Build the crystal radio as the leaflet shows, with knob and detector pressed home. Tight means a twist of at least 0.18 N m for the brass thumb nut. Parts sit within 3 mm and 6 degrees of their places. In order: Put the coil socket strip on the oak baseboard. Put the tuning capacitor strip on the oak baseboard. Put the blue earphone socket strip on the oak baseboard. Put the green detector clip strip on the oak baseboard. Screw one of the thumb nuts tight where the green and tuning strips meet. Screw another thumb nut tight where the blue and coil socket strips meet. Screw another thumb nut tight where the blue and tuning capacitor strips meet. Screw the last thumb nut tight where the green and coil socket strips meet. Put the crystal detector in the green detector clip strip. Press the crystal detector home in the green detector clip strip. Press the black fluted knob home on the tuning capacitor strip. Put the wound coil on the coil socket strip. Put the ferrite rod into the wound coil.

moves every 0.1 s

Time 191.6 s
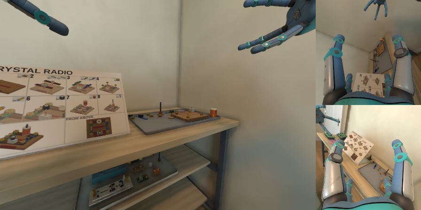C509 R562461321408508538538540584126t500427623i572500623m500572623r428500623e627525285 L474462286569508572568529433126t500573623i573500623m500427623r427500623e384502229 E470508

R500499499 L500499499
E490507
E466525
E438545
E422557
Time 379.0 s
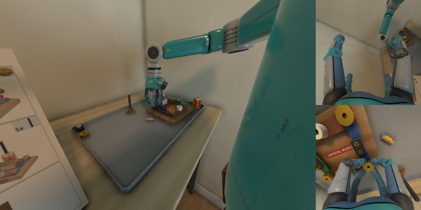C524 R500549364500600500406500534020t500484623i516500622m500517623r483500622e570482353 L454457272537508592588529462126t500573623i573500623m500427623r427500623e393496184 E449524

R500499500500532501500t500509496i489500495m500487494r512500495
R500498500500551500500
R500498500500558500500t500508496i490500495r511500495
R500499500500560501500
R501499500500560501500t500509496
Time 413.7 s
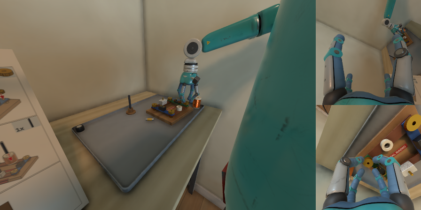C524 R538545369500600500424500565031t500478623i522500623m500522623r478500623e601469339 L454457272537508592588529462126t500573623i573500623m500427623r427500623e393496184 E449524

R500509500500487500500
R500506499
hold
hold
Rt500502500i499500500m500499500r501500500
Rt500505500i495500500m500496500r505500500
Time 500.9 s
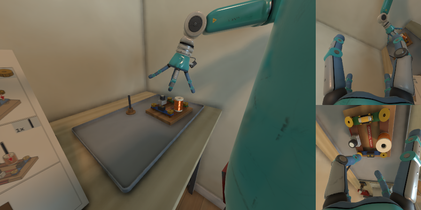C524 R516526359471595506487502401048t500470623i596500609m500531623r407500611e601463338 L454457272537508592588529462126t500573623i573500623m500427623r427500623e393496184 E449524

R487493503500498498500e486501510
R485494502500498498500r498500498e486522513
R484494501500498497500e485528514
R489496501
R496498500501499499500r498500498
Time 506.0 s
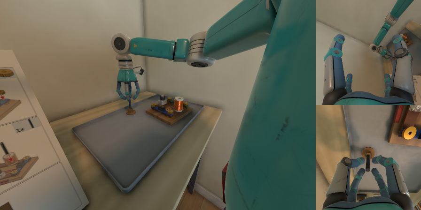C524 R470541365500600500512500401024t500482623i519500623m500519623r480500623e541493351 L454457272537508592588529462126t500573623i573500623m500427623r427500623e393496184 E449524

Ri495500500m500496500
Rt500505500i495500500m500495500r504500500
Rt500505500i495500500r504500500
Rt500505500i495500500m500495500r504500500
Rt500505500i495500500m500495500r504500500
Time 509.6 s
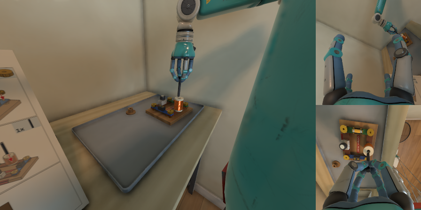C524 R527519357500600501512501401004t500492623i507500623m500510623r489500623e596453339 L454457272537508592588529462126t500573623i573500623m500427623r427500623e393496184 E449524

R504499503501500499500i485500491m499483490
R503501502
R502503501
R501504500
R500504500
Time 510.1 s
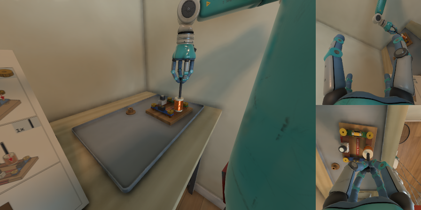C524 R528520358501600502512501401004t500492623i507500623m500510623r489500623e596453339 L454457272537508592588529462126t500573623i573500623m500427623r427500623e393496184 E449524

R500504500
R500504500
R501504499
R501505499
R500505500
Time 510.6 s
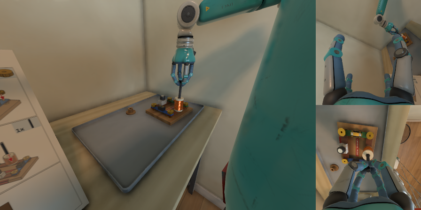C524 R528523358501600502512501401004t500492623i507500623m500510623r489500622e596455339 L454457272537508592588529462126t500573623i573500623m500427623r427500623e393496184 E449524

R500505500
R501504500
R501504499
R500504499
R500505500
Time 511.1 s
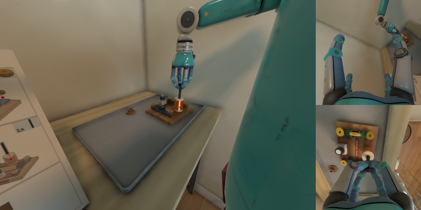C524 R528526358501600502512501401004t500492623i507500623m500510623r489500622e596457340 L454457272537508592588529462126t500573623i573500623m500427623r427500623e393496184 E449524

R501505500
R501504500
R500504499
R500504500
R501504500
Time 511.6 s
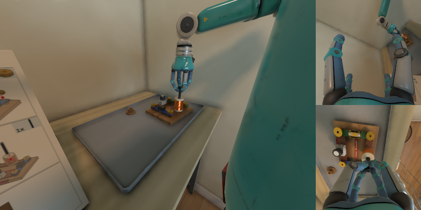C524 R528529358501600502512501401004t500492623i507500623m500510623r489500622e596459341 L454457272537508592588529462126t500573623i573500623m500427623r427500623e393496184 E449524

R501504500
R500505499
R500505499m499483489r516500490
R501505500m499483489
R501504500m499483490
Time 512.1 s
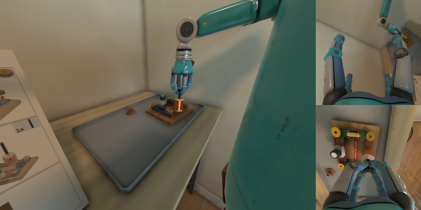C524 R528533358501600502512501401004t500492623i507500623m500510623r490500622e596461341 L454457272537508592588529462126t500573623i573500623m500427623r427500623e393496184 E449524

R500504500
R500503499
R501503500
R501502500
R500501500m499483490
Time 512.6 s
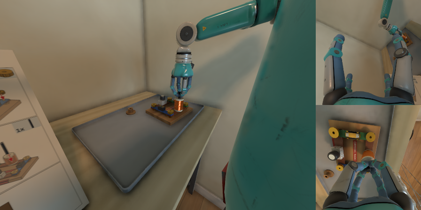C524 R528535359501600502512501401004t500492623i508500623m500510623r490500622e596463342 L454457272537508592588529462126t500573623i573500623m500427623r427500623e393496184 E449524

R500501499m499483490
R501502499m499483490
R501503500m499483490
R501499500m499483490
Rm499483490
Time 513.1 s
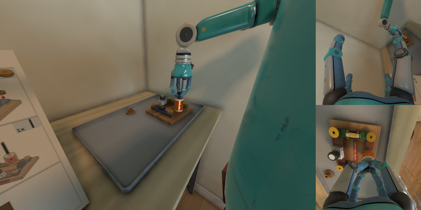C524 R528535359501600502512502401004t500492623i508500623m500510623r490500622e595464342 L454457272537508592588529462126t500573623i573500623m500427623r427500623e393496184 E449524

Rm499483490
Rm499483490
Ri485499491m499483490r515499491
Ri485499491m499483490r515499491
Rt500509495i488499493m499486493r513499493
Rt500504499i495500498m500495498r505500498
Rt500499500i501500500m500501500r499500500
Rt500498500i502500500m500502500r498500500
Rt500497499i503500499m500503499r497500499
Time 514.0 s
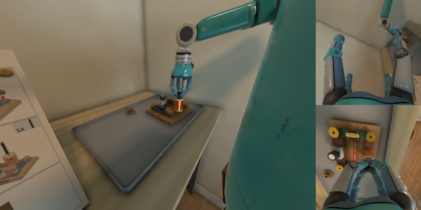C524 R528535359501600502512501401007t500491624i509500623m500512623r488500623e595463342 L454457272537508592588529462126t500573623i573500623m500427623r427500623e393496184 E449524

Rt500496499i504500499m500504499r496500499
Rt500490500i510500500m500508500r491500500
Rt500492500m500506500r493500501
Rr496500501
Rt500498500i503500500
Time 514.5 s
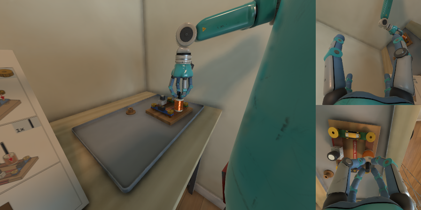C524 R528535359501600502512501401023t500482623i518500623m500518623r481500623e595463342 L454457272537508592588529462126t500573623i573500623m500427623r427500623e393496184 E449524

R501497499i501500500
R500487499
R499476500
R490469499502498505500
R479467498504497511500
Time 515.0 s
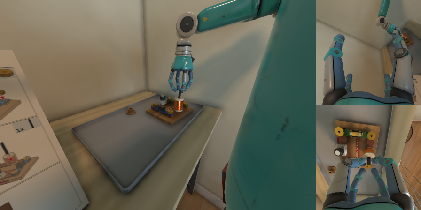C524 R526527358499600503513503401025t500481623i519500623m500519623r481500623e596458340 L454457272537508592588529462126t500573623i573500623m500427623r427500623e393496184 E449524

R465472498507496517500
R455480498510495521500
R449488497512494524500
R446493497513493526500
R449495497513494525500
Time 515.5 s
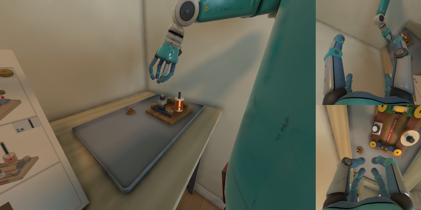C524 R501518358460590519517527405025t500481623i519500623m500519623r481500623e594462342 L454457272537508592588529462126t500573623i573500623m500427623r427500623e393496184 E449524

R454496497512495522500
R465497497509496517500
R477498498506497511500
R489498499503499506500
hold
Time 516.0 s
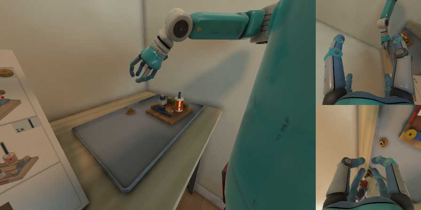C524 R484516357436572527513545411025t500481623i519500623m500519623r481500623e590476346 L454457272537508592588529462126t500573623i573500623m500427623r427500623e393496184 E449524

hold
hold
hold
hold
hold
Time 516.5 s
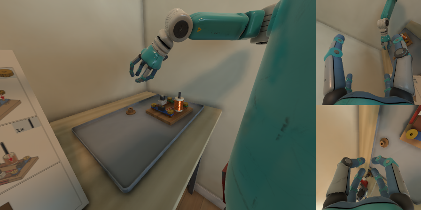C524 R484516357436572527512545411025t500481623i519500623m500519623r481500623e590476346 L454457272537508592588529462126t500573623i573500623m500427623r427500623e393496184 E449524

hold
hold
hold
hold
hold
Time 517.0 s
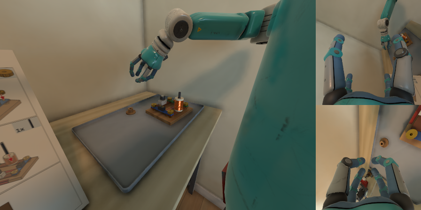C524 R484516357436572527512545411025t500481623i519500623m500519623r481500623e590476346 L454457272537508592588529462126t500573623i573500623m500427623r427500623e393496184 E449524

done
